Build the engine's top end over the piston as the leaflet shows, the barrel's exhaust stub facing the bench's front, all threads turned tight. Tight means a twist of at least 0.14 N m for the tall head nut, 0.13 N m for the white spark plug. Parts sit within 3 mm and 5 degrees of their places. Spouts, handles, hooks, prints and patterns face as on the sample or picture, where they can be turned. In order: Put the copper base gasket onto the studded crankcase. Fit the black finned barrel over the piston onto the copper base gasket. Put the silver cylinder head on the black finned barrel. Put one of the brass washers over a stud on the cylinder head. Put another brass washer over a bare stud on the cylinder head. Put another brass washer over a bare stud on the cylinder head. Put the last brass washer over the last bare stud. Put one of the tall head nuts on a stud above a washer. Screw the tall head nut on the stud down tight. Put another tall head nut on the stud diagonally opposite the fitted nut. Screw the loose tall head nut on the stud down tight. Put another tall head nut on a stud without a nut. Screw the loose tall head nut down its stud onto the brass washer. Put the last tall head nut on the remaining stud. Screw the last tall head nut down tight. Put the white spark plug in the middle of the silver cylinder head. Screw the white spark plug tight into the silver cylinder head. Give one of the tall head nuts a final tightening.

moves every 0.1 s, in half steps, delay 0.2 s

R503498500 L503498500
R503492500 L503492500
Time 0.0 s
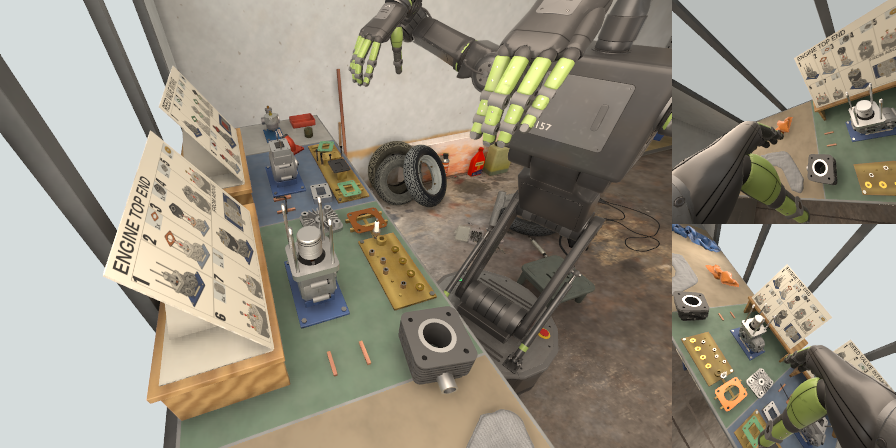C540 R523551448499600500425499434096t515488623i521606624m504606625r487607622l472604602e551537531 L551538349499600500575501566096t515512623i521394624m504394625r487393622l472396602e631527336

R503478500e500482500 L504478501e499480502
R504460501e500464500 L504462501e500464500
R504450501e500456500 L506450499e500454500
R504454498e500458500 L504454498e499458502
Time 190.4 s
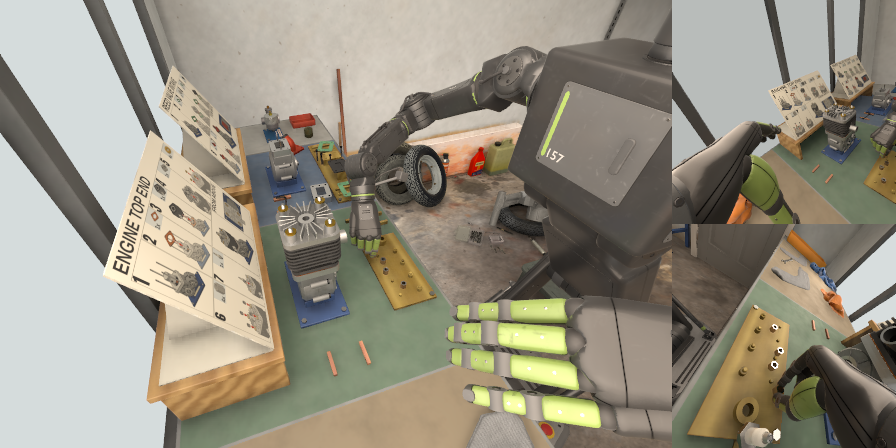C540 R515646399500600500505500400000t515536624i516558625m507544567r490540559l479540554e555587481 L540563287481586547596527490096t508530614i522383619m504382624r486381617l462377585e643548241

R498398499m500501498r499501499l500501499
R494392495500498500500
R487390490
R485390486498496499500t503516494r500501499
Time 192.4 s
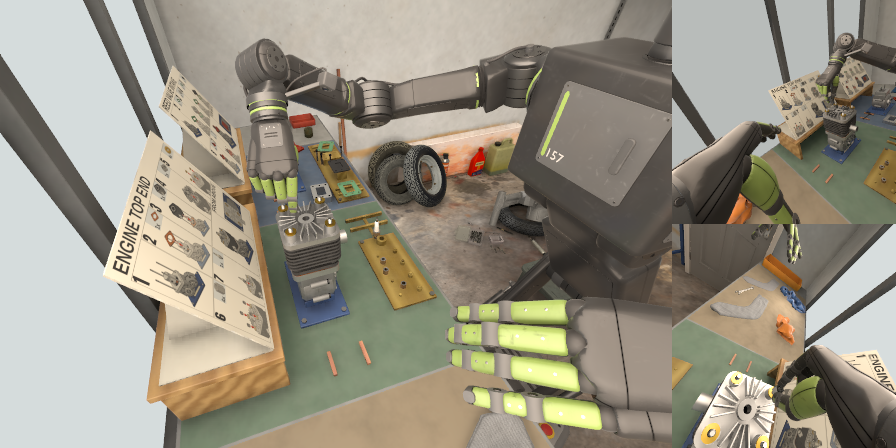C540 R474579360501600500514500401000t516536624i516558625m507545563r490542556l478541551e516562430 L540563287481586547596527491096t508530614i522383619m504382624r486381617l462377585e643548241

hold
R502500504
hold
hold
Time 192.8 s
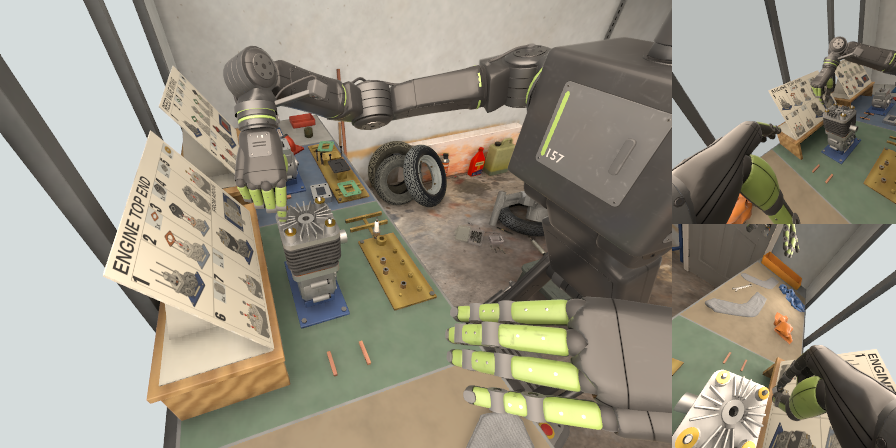C540 R471580358501600500514500401000t516536624i516558625m507545563r490542556l478541551e515561426 L540563287481586547596527490096t508530614i522383619m504382624r486381617l462377585e643548241

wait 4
R502498504
R501498506
hold
R502498504
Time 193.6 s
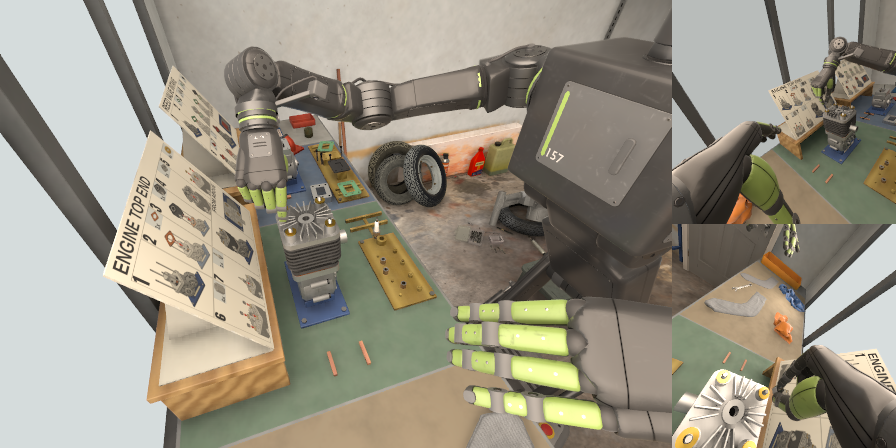C540 R471580358500600500514500401000t516536624i516558625m507545563r490542556l478541551e515561426 L540563287481586547596527490096t508530614i522383619m504382624r486381617l462377585e643548241

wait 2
R503500502497500500500
R505504504
R508506503496500499500
R508506503496500499500
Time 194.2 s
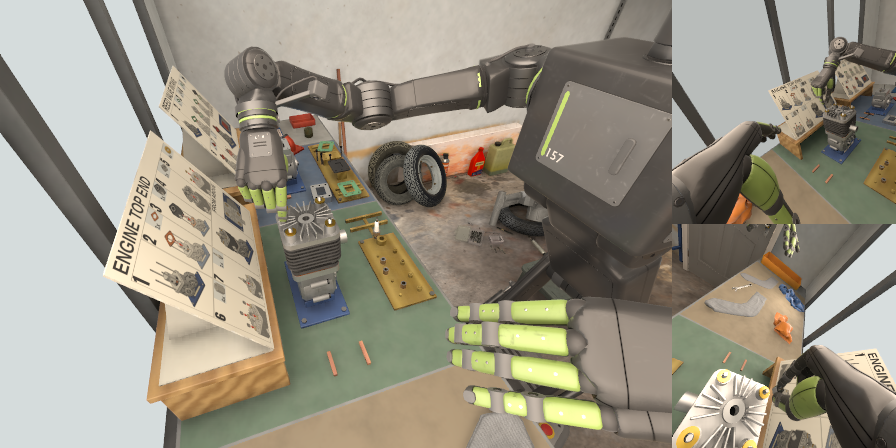C540 R471581358500600499514499401000t516536624i516558625m507545563r490542556l478541551e516562427 L540563287481586547596527490096t508530614i522383619m504382624r486381617l462377585e643548241

R506508505496500499500
R505510504
R503510502
R503508502
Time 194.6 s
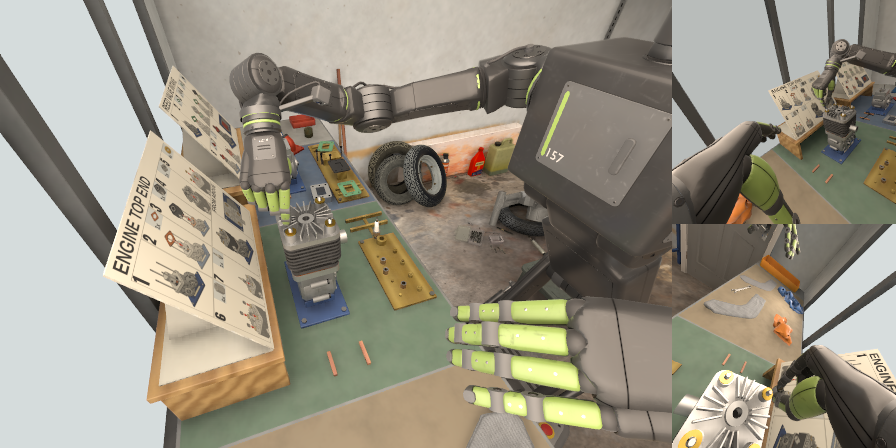C540 R472583358501600497514497401000t516536624i516558625m507545563r490542556l478541551e516565429 L540563287481586547596527490096t508530614i522383619m504382624r486381617l462377585e643548241

R502508504
R502508504
R502506501
R502504501
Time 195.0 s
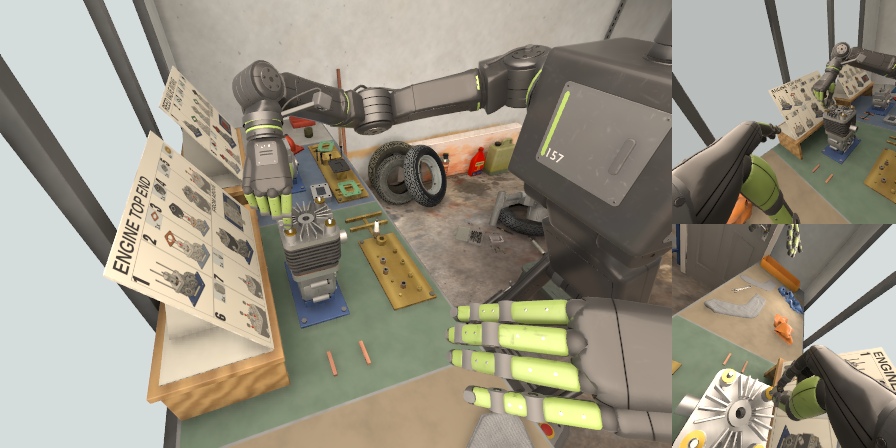C540 R473585358501600496514496401000t516536624i516558625m507545563r490542556l478541551e517566429 L540563287481586547596527490096t508530614i522383619m504382624r486381617l462377585e643548241

hold
R502502504t503515495
R502502504
R502502504
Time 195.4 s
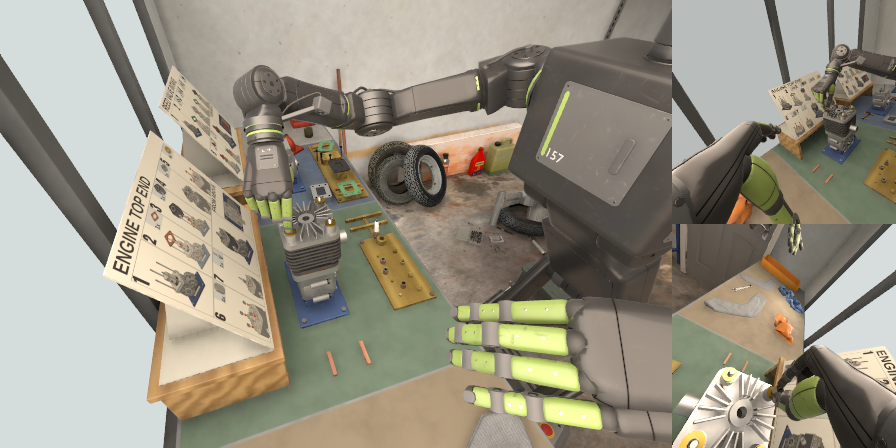C540 R473586358501600496514496401000t516536624i516558625m507545563r490542556l478541551e517567429 L540563287481586547596527490096t508530614i522383619m504382624r486381617l462377585e643548241

R502502504
R502504504
hold
R500498503
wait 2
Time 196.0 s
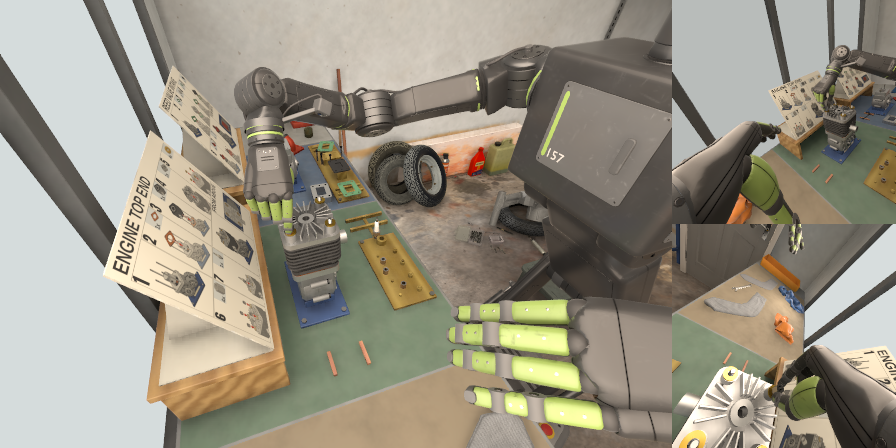C540 R473587358501600496514496401000t517536624i516558625m507545563r490542556l478541551e517567429 L540563287481586547596527491096t508530614i522383619m504382624r486381617l462377585e643548241

hold
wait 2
R502500504500526500500
R504500505500554500500
R504500505498576499500t501516494i502483493
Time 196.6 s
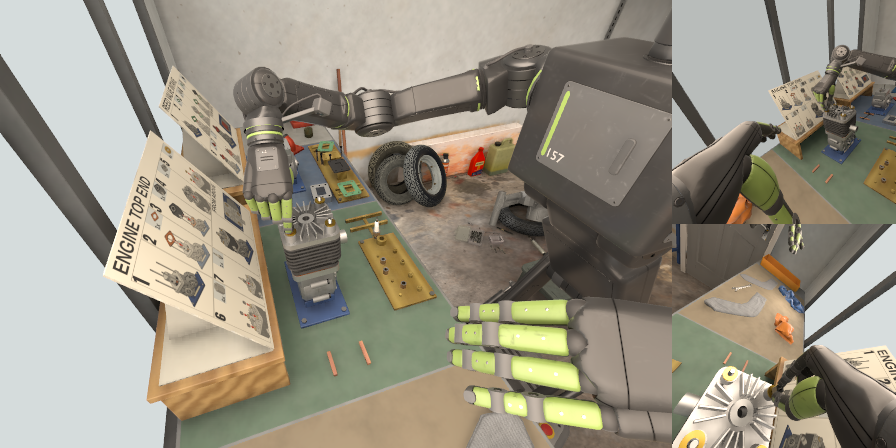C540 R473587358501600496512496401000t517536624i516558625m507545563r490542556l478541551e517567429 L540563287481586547596527491096t508530614i522383619m504382624r486381617l462377585e643548241

R504500505498586499500
R504500505500578500500
R502500504500564500500
R502500504500544500500
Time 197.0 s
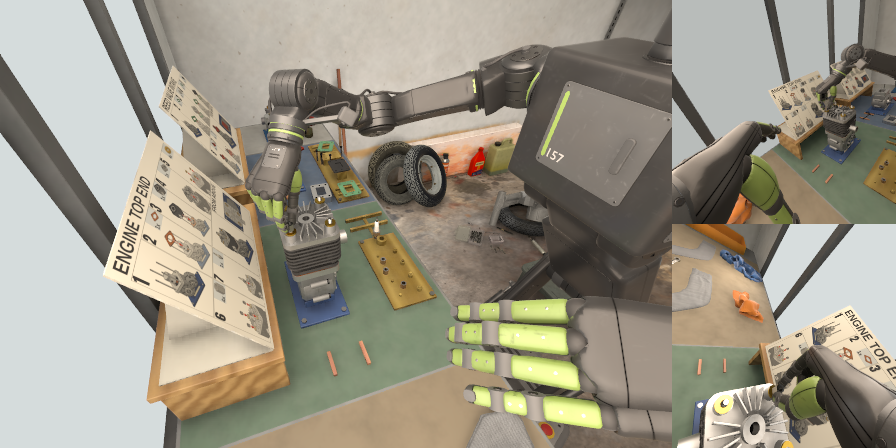C540 R473587359499600496457496410000t516536624i516559625m507545563r490542556l478541551e519572439 L540563287481586547596527490096t508530614i522383619m504382624r486381617l462377585e643548241

R502500504499524502500
R502500504500510500500
hold
hold
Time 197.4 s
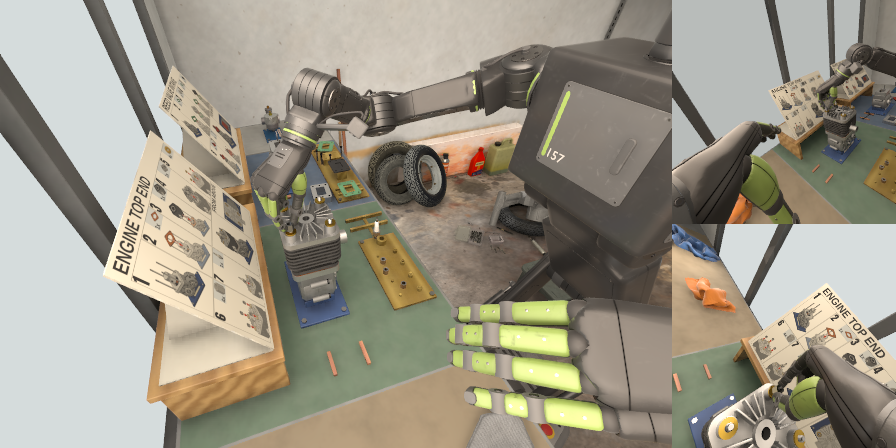C540 R473587359497600497434495425000t516536624i516558625m507545563r490542556l478541551e520573440 L540563287481586547596527491096t508530614i522383619m504382624r486381617l462377585e643548241

Rt501512496i502487495
Rt501504499i501496499
Rt500499500i500501500
Rt500497500i500503500
Rt500495500i499504500
hold
Rt500497500m500500501r500500501l500500501
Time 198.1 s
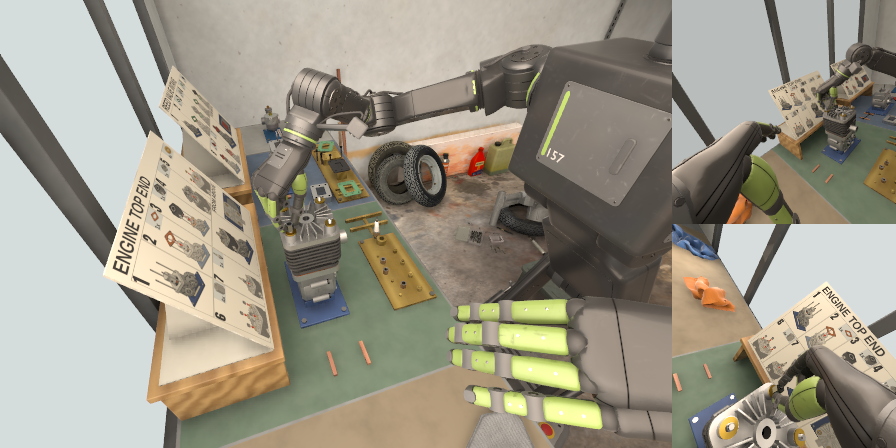C540 R473587359498600497433496426005t516533624i516562625m507545563r490542556l478541551e520573440 L540563287481586547596527490096t508530614i522383619m504382624r486381617l462377585e643548241

R502496501t499498500m500500502r500500503
Ri500501500m500499507r500499503l500498505
R503496500502500497500m500499505r500498507l500499503
R503498500505500496500t500499500m500498505l501497504
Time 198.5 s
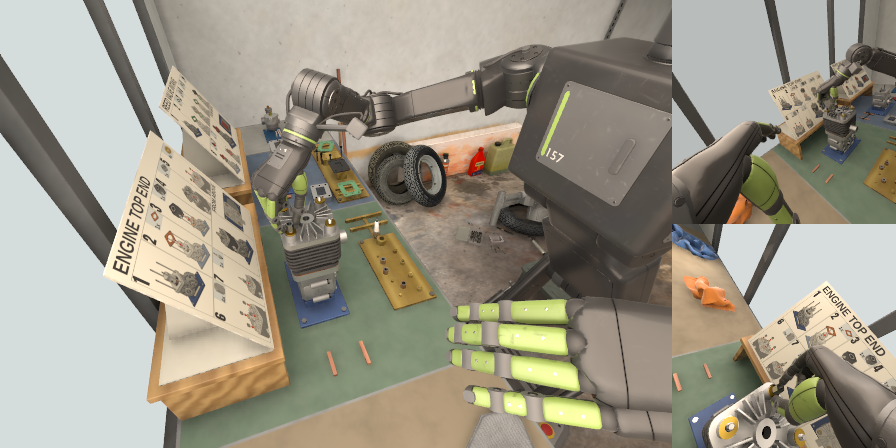C540 R473587359498600497433496426009t516530624i515564626m507544565r490542558l478541552e520573440 L540563287481586547596527490096t508530614i522383619m504382624r486381617l462377585e643548241

R501498498504500498500t500499500m499499504r500500504l501499503
R502498501r500500502
Rr500500502l500500502
R502498504m500501502
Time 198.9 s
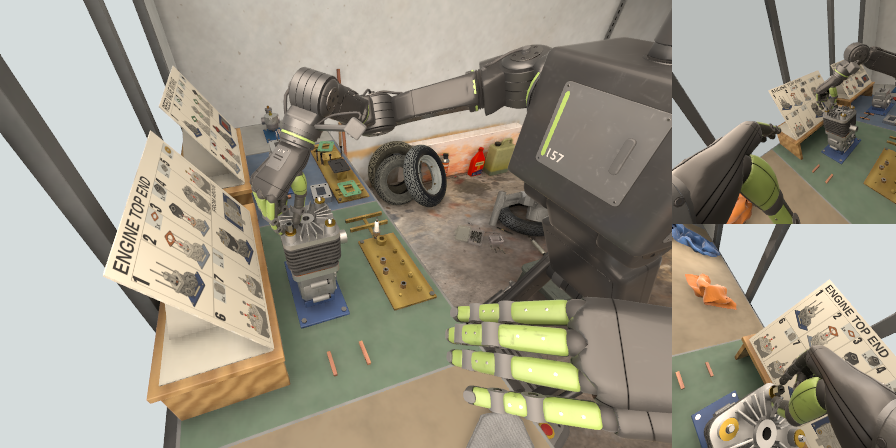C540 R473587358500600500433500426009t515529624i515565626m506542571r490541564l479539557e519572438 L540563287481586547596527491096t508530614i522383619m504382624r486381617l462377585e643548241

Rl500500501
hold
R503498502
R512498494
R520498490
R524498501
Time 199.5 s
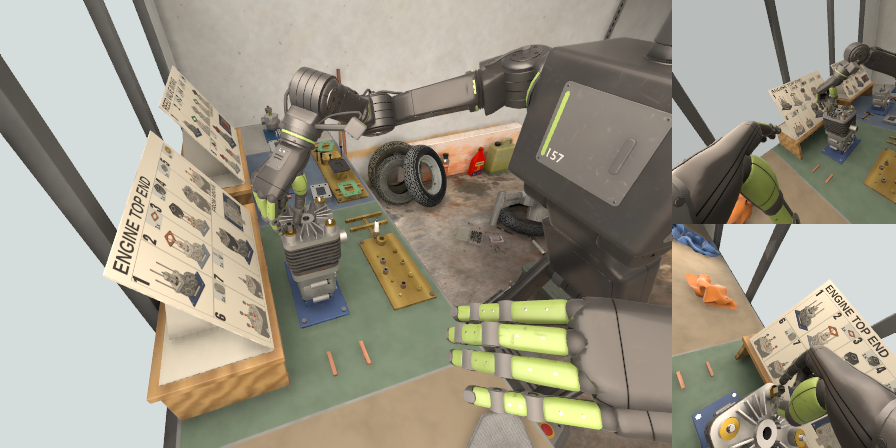C540 R473587358500600500433500426010t515529624i515565626m506543574r490540566l478539559e519572438 L540563287481586547596527490096t508530614i522383619m504382624r486381617l462377585e643548241

R520498517
R493498532
R469498534
R455500513
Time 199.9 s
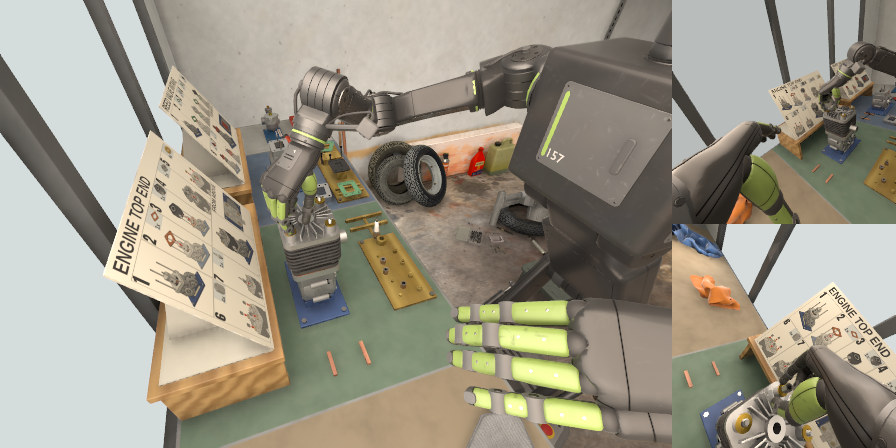C540 R477587359500600500433499425010t515529624i515566626m506543574r490540566l478539559e520572440 L540563287481586547596527491096t508530614i522383619m504382624r486381617l462377585e643548241

R459500484i500494498
R493498462i500498499
R529496464
R546496495t501501500
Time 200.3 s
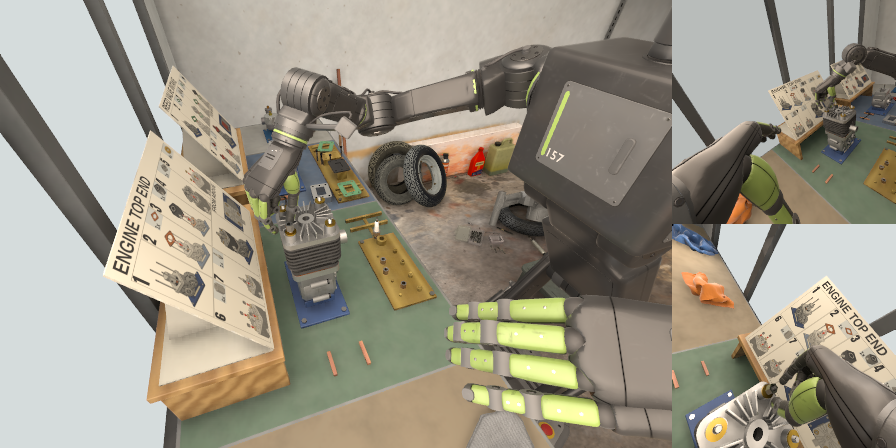C540 R469587359500600500433500426010t515529624i515564625m506543574r490540566l478539559e519571438 L540563288481586547596527490096t508530614i522383619m504382624r486381617l462377585e643548241

R545498524t506503500
R510498543
R476500539t501501500
R453500512t499500500i499498500
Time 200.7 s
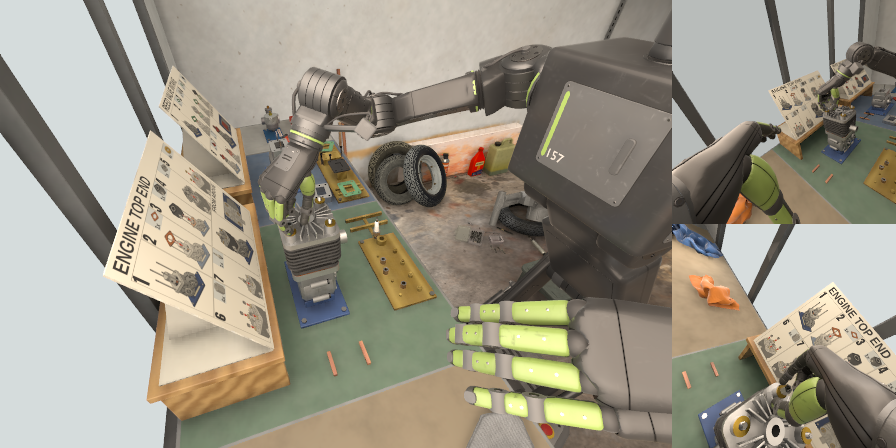C540 R477587359499600500433499425011t515528624i515565625m506543574r490540566l478539559e520573439 L540563287481586547596527491096t508530614i522383619m504382624r486381617l462377585e643548241

R455500486t499500500i499494499
R493498462i500498500
R529498464
R548496496
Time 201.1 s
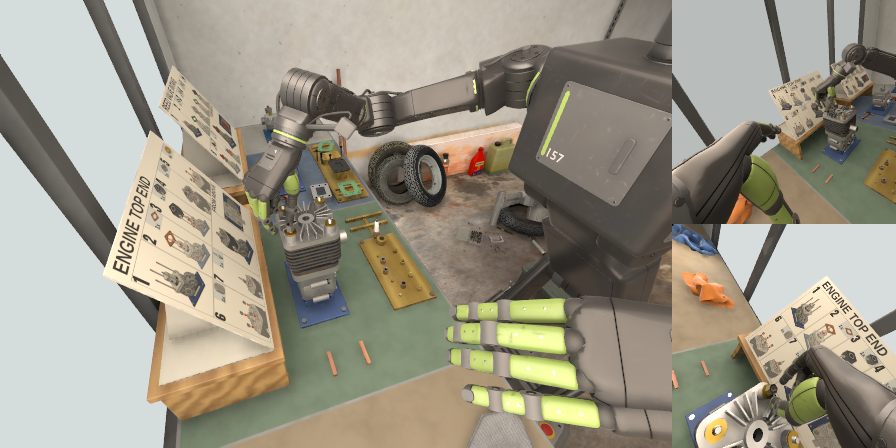C540 R469588358500600500433500426010t515529624i515565625m506543574r490540566l478539559e519571438 L540563288481586547596527490096t508530614i522383619m504382624r486381617l462377585e643548241

R546498525t507504500
R510498543t503503500
R473498540t501501500
R453500512e493484492
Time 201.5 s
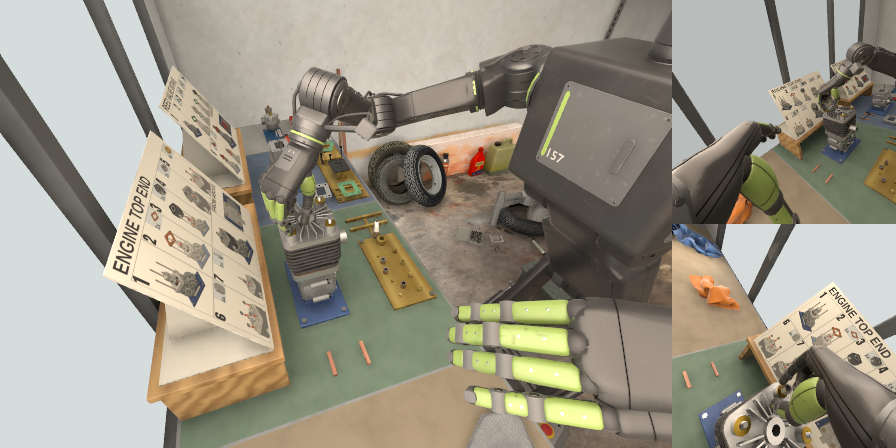C540 R477587359499600500433499425011t515529624i515565626m506543574r490540566l478539559e520573439 L541563287481586547596527490096t508530614i522383619m504382624r486381617l462377585e643548241

R456502485i499494499
R493498462t499500500
R528496466
R546496495i500501500
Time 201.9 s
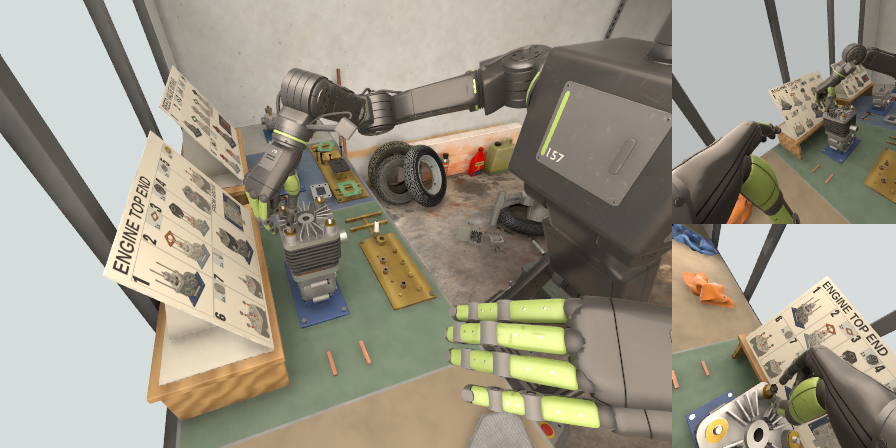C540 R469588358500600500433500426010t515529624i515565626m506543574r490540566l478539559e519571438 L540563288481586547596527490096t508530614i522383619m504382624r486381617l462377585e643548241

R545498524t506504500i500501500
R510498543
R474498541t501500500
R453500512i499497500
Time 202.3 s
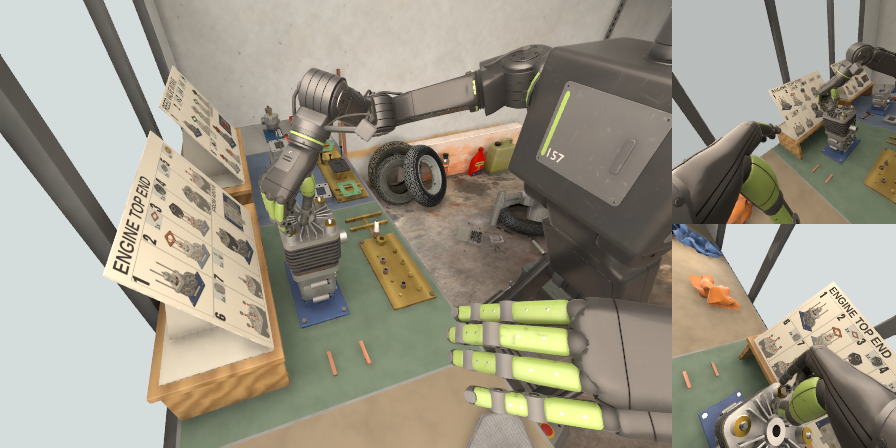C540 R477587359499600500433499425010t515529625i515566626m506543574r490540566l478539559e520572439 L541563287481586547596527491096t508530614i522383619m504382624r486381617l462377585e643548241

R456500485i499493499
R493498462i500497499
R529496464i500500499
R549496495i500501500
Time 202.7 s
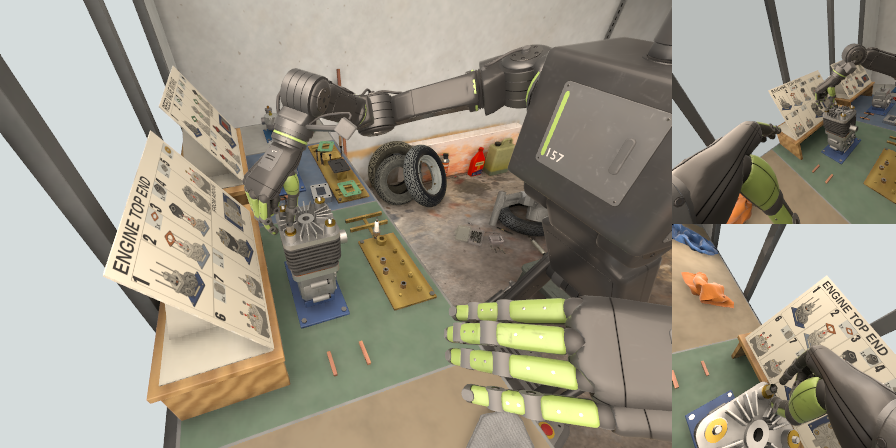C540 R469588359500600500433500426010t515529625i515564626m506543574r490540566l478539559e519571438 L540563288481586547596527490096t508530614i522383619m504382624r486381617l462377585e643548241

R546498525t506504499
R508498543
R473500540
R453500512t499500500
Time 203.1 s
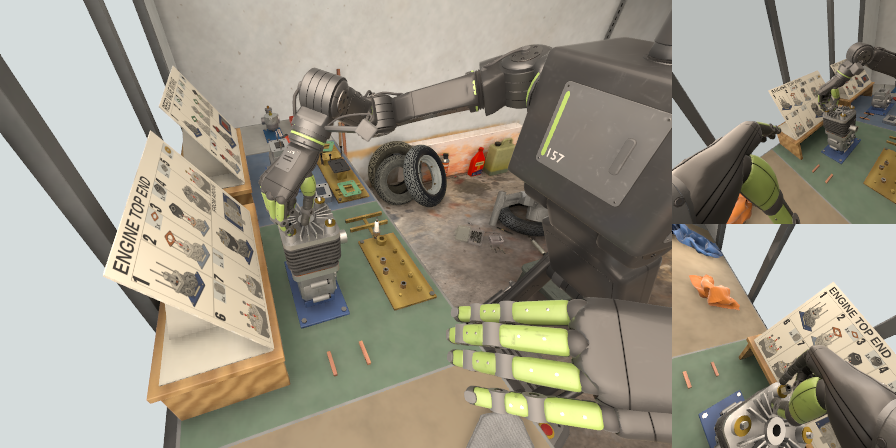C540 R477587359499600500433499425010t515529624i515565626m506543574r490540566l478539559e520573439 L541563287481586547596527491096t508530614i522383619m504382624r486381617l462377585e643548241

R456500485i499494499
R493498462
R529498464i500499500
R548498496t502501500
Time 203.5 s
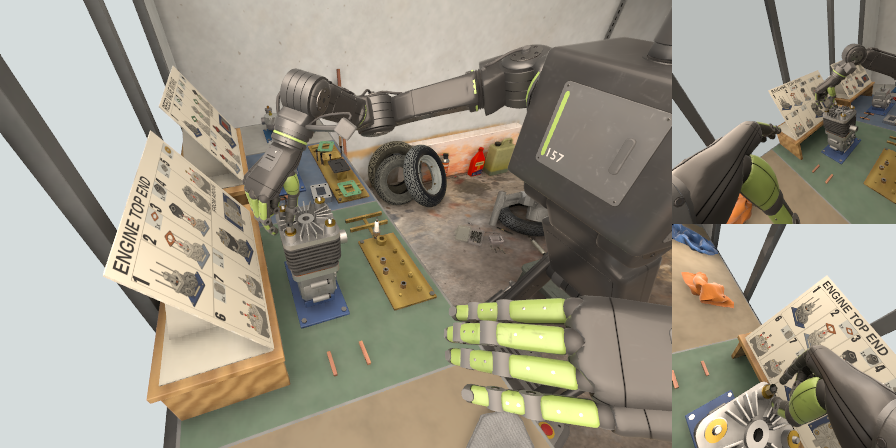C540 R469588358500600500433500426010t515529624i515565626m506543574r490540566l478539559e519571438 L540563288481586547596527490096t508530614i522383619m504382624r486381617l462377585e643548241

R546498525t507503500
R510498543
R474498538t501501500
R453500512
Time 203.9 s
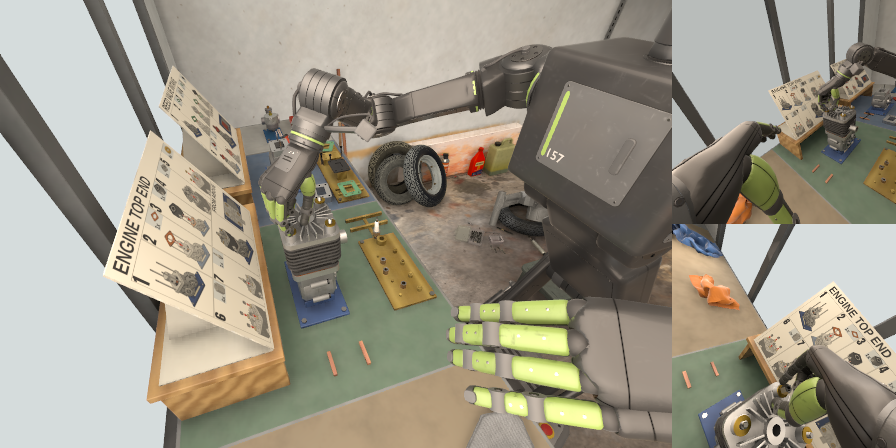C540 R477588359499600500433499425011t515529624i515566626m506543574r490540566l478539559e520573439 L541563287481586547596527490096t508530614i522383619m504382624r486381617l462377585e643548241

R456500485t499500500i499494498
R495500464i500498499
R531496466
R546496495t502501500e503502512
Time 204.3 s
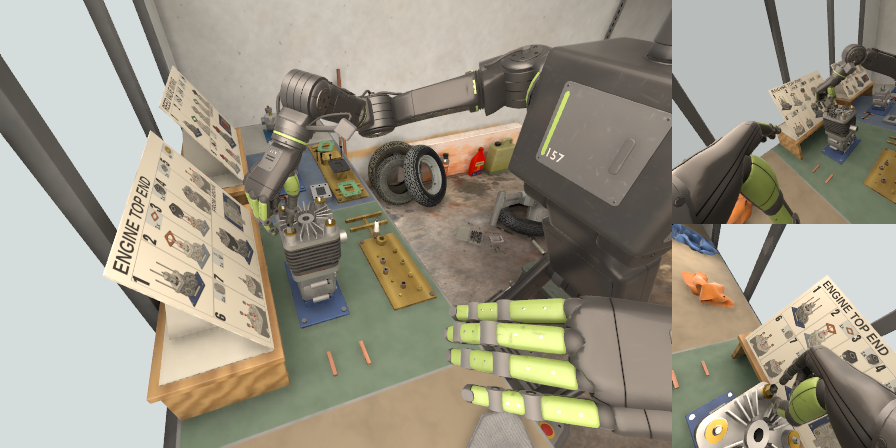C540 R469588358500600500433500426010t515529624i515564625m506543574r490540566l478539559e519572437 L540563288481586547596527490096t508530614i522383619m504382624r486381617l462377585e643548241

R545498524t506503500
R510498543
R473498540t501501500
R452500514
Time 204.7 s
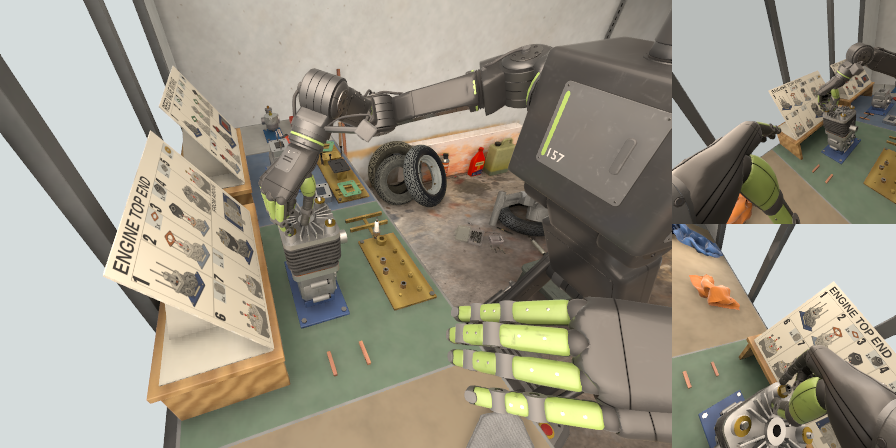C540 R477588359499600499434499425011t515529624i516566625m506543574r490540566l478539559e520572441 L541563287480586547596527491096t508530614i522383619m504382624r486381617l462377585e643548241

R454500488
R493500462t499500500
R529498464
R546496495
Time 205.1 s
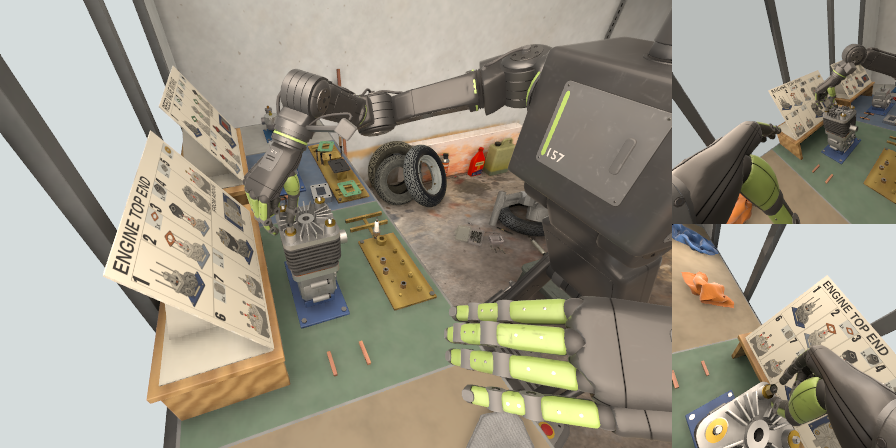C540 R470588357500600500433500426011t514528624i515565625m506543574r490540566l478539559e519571436 L540563288481586547596526490096t508530614i522383619m504382624r486381617l462377585e643548241

R546498525t507503500
R510498543
R474498538t501501500
R453500512i499498500
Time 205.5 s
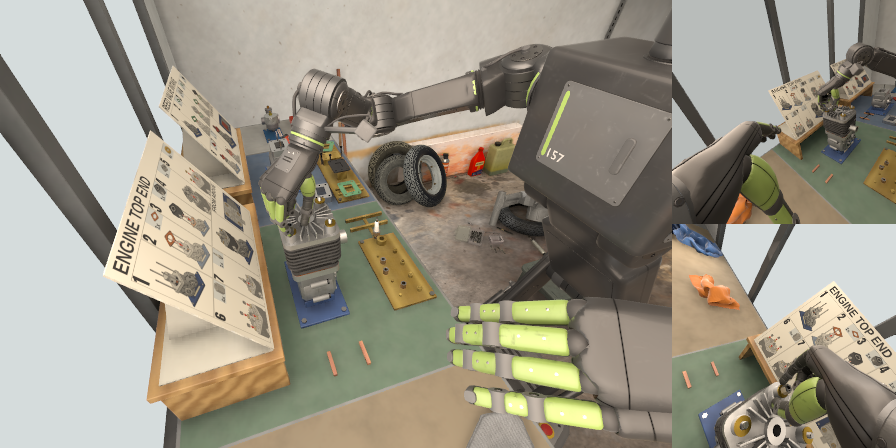C540 R477588359499600500433499425011t515528624i515565625m506543574r490540566l478539559e520573439 L541563287481586547596527491096t508530614i522383619m504382624r486381617l462377585e643548241

R455500486t499500500i499495499
R494498465
R529496464
R546498495
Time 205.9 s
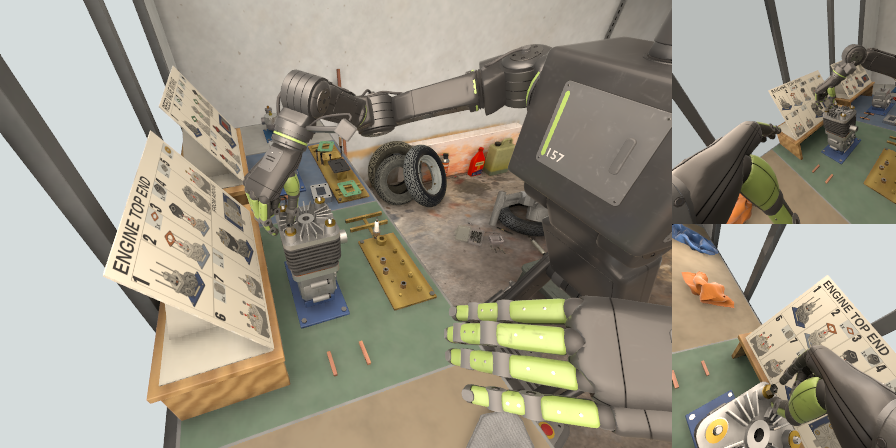C540 R470588357500600500433500426011t514528625i515565625m506543574r490540566l478539559e519571436 L540563288481586547596527490096t508530614i522383619m504382624r486381617l462377585e643548241

R546498525t506503500
R510498543
R474500538t501501500
R452500514
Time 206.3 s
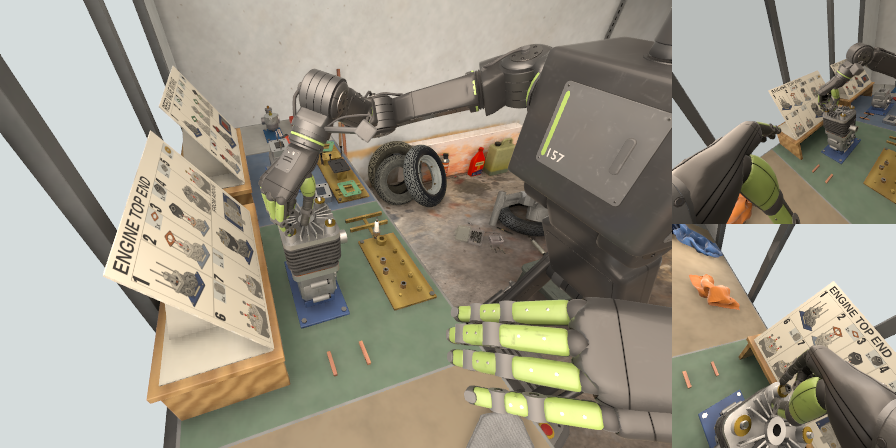C540 R477588359499600499434499425011t515528625i516567626m506543574r490540566l478539559e520573441 L541563287480586547596527491096t508530614i522383619m504382624r486381617l462377585e643548241

R451500488
R476500479i500498500
R494496491
hold
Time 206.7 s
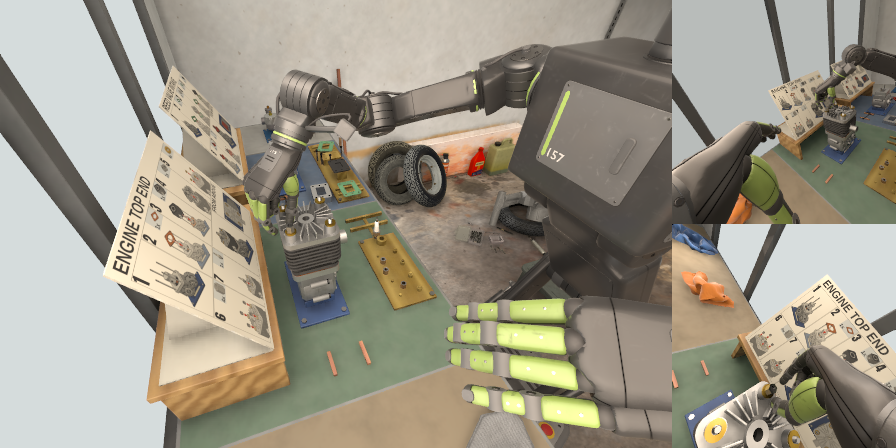C540 R469588359500600500433500425010t515529625i515565625m506543574r490540566l478539559e519572438 L540563288481586547596527490096t508530614i522383619m504382624r486381617l462377585e643548241

hold
R520498487
R538500476
R548500496
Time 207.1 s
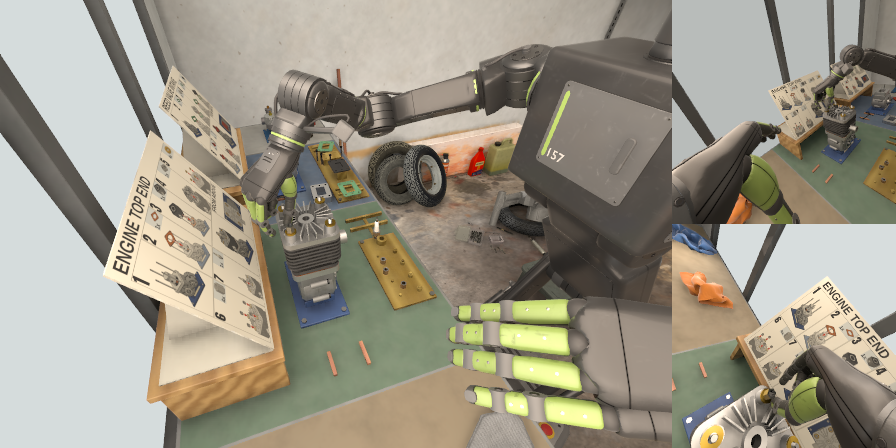C540 R469588358500600500433500426010t515529625i515564625m506543574r490540566l478539559e519571436 L540563287481586547596527490096t508530614i522383619m504382624r486381617l462377585e643548241

R543500522
R509498542
R476498539
R455500513
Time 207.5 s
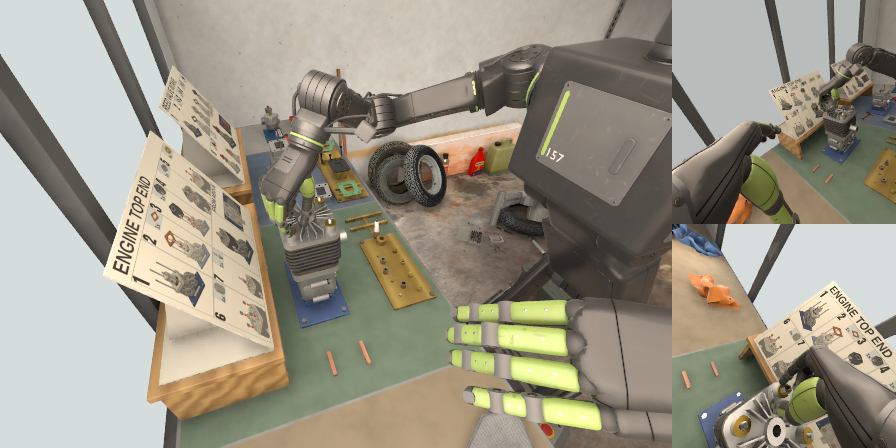C540 R477588359499600500433499425011t515529625i515565626m506543574r490540566l478539559e520573439 L540563287481586547596527491096t508530614i522383619m504382624r486381617l462377585e643548241

R458500483e487482468
R493498462
R529496464
R548496493
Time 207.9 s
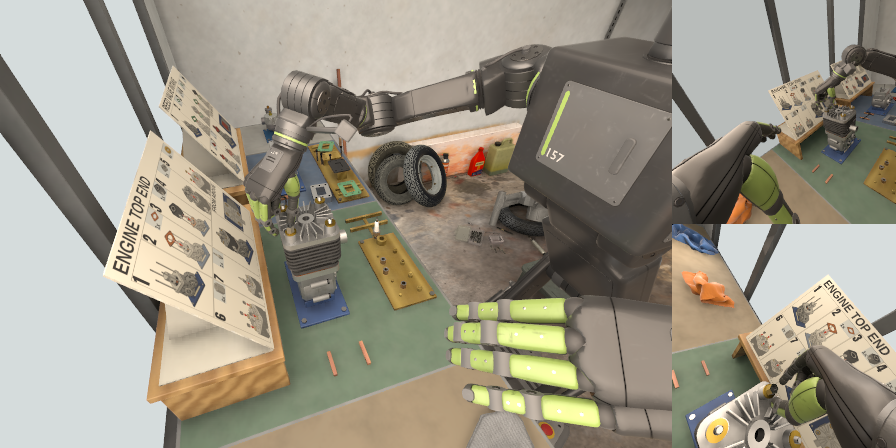C540 R469588358500600500433500426010t515529625i515565625m506543574r490540566l478539559e519572438 L540563288481586547596527490096t508530614i522383619m504382624r486381617l462377585e643548241

R545498524
R509498544
R473498540
R452500514
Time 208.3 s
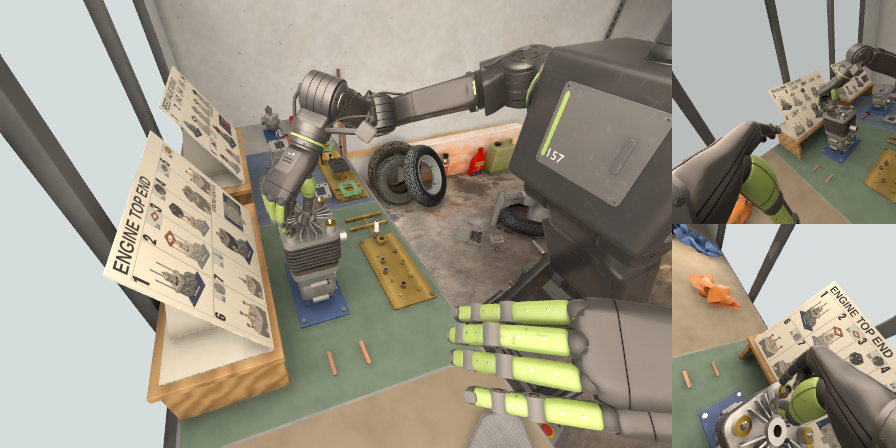C540 R477588359499600500433499425010t515529625i515565626m506543574r490540566l478539559e520573439 L541563287481586547596527491096t508530614i522383619m504382624r486381617l462377585e643548241

R455500486
R495498464
R529498464
R546498495
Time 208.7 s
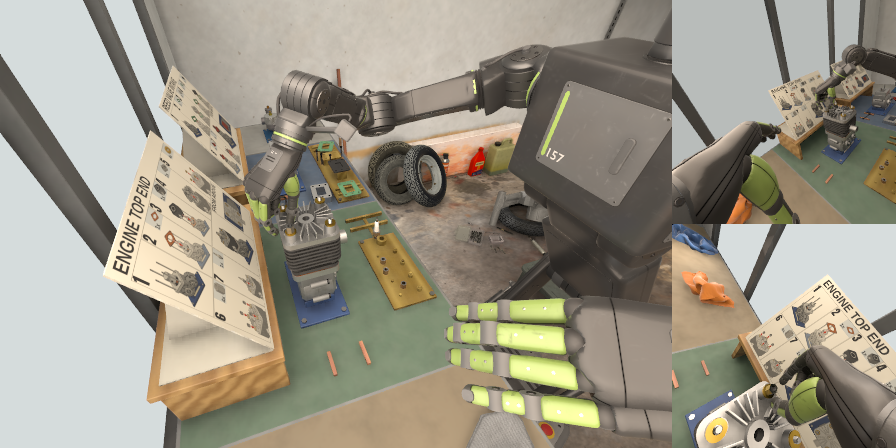C540 R470588357500600500433500426011t514528625i515565625m506543574r490540566l478539559e519571436 L540563288481586547596527490096t508530614i522383619m504382624r486381617l462377585e643548241

R548498523
R510498543
R473498540
R452500514
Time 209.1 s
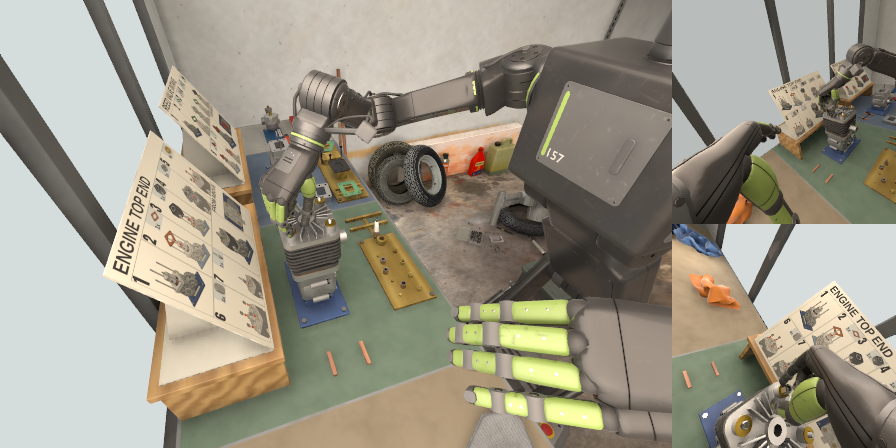C540 R477588359499600500433499425011t515529625i515565626m506543574r490540566l478539559e520573439 L541563287481586547596527490096t508530614i522383619m504382624r486381617l462377585e643548241

R455500486
R493500462
R529496464
R546496495
